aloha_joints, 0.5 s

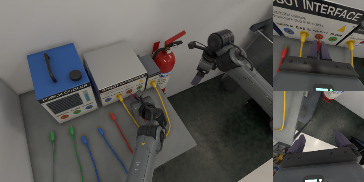R joints 39 -7 -13 70 15 -109 144, 616 -120 150, 1 3 -100, 59 -81 -2, 94. L joints 48 35 -82 82 4 -46 -100, 674 182 67, 83 1 -56, 0 -100 0, 14. Torso joints 548. Base. Camera 341 380 774, 44 -27 -86, -45 -89 6
[0.846, 0.619, -1.430, 1.432, 0.077, -0.806, -1.740, 0.15, 0.675, -0.118, -0.231, 1.228, 0.257, -1.907, 2.518, 1.00, 0.548, 0.000, 0.000, 0.000]

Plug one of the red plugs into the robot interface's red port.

[0.852, 0.601, -1.426, 1.383, 0.065, -0.769, -1.739, 0.00, 0.676, -0.118, -0.230, 1.227, 0.257, -1.906, 2.518, 1.00, 0.548, 0.000, 0.000, 0.000]
